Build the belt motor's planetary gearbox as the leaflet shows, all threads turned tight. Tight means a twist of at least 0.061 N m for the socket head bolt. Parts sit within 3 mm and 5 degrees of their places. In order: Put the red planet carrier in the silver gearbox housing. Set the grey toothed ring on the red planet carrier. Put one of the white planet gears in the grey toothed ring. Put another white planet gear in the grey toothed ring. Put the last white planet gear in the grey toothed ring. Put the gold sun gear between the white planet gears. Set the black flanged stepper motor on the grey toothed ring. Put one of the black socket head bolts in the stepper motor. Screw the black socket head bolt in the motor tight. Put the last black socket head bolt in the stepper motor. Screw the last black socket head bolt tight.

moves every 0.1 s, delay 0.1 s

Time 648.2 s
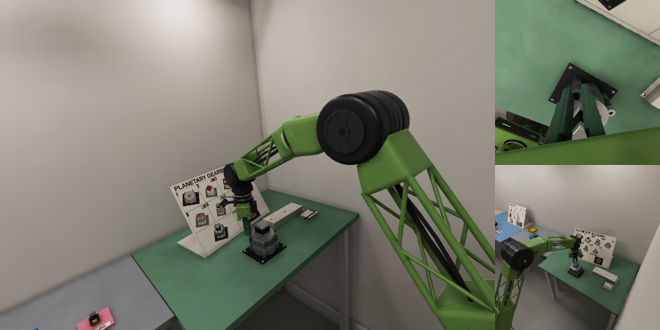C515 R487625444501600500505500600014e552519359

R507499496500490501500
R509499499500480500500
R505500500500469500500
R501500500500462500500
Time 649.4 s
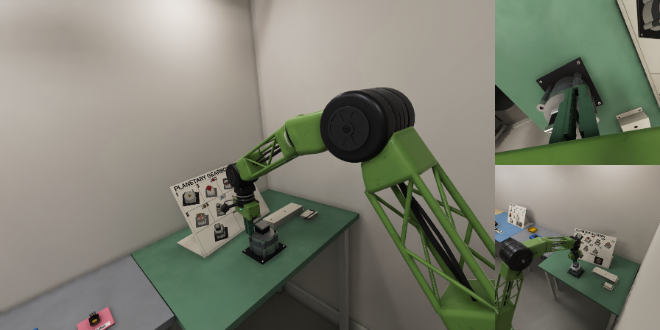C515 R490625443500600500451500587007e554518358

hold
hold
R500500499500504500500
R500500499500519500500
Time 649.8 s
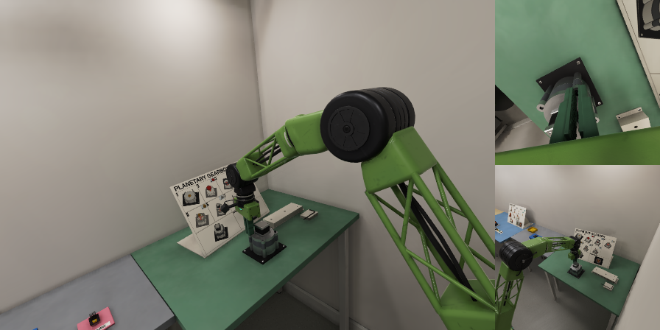C515 R490625443500600500452500588006e554518358

R500500499500534500500
R500500499500540500500
R501500499500541500500
R501500499500541500500
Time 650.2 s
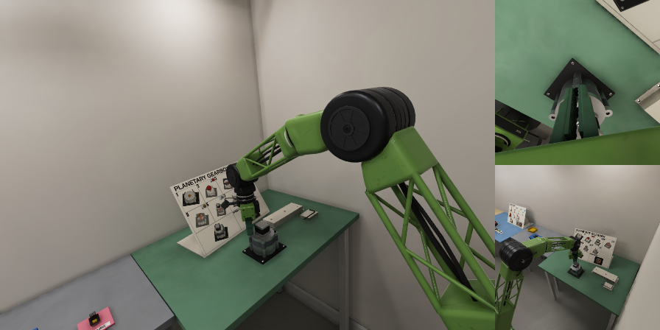C515 R490625443500600500497500600006e554518358

R500500499499530500500
R500500499499514500500
hold
hold
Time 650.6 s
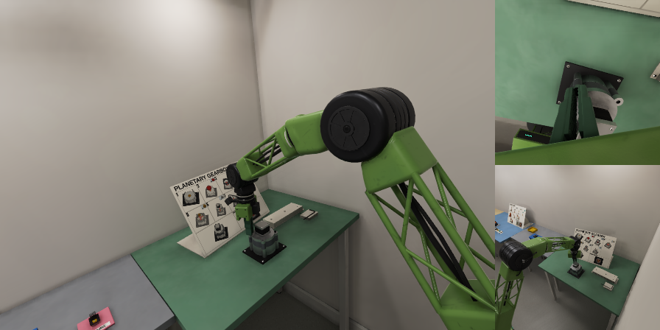C515 R490625444500600500530500595006e554518358

R500500499500518500500
R500500499500535500500
R500500499500532500500
R500500499499516500500
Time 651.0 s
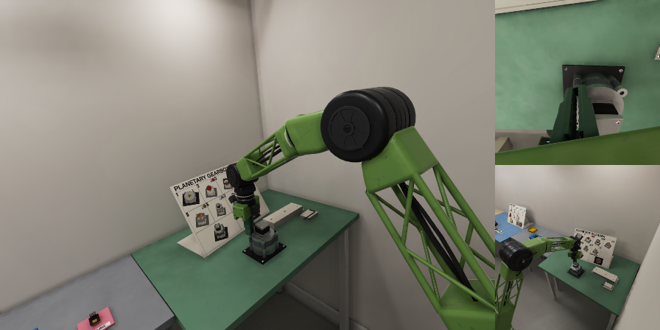C515 R490625444500600500557500582006e554518358

hold
R500500499500502500500
hold
hold
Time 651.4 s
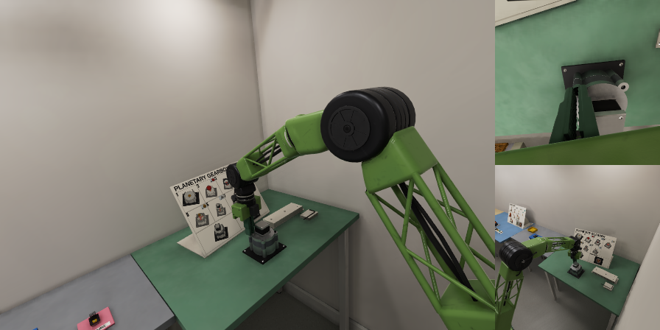C515 R490625443500600500564500577006e554518358

R500500500500500500500
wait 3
R500500500500500500510
R500500500500500500507
hold
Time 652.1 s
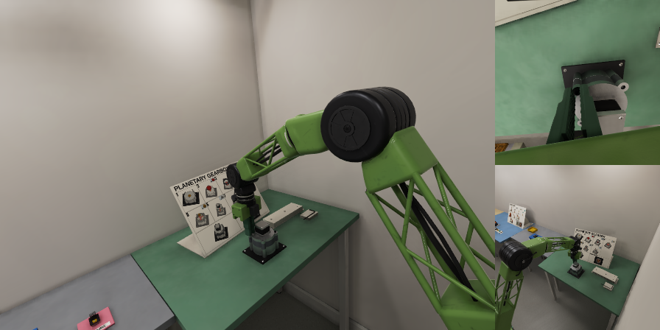C515 R490625443500600500564500577014e554518358

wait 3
R500492499500501500540
R500483499499501500540
R503472498500500500540
R507468497500500500533
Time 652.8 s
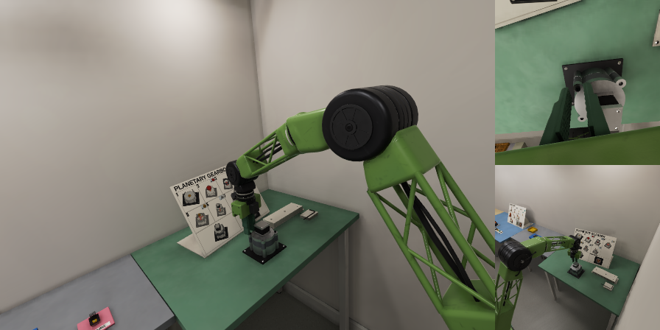C515 R490621443500600500564500577027e555517357

R511467495504504503500
R515471495507509506500
R519473492509511508500
R521478492509512509500
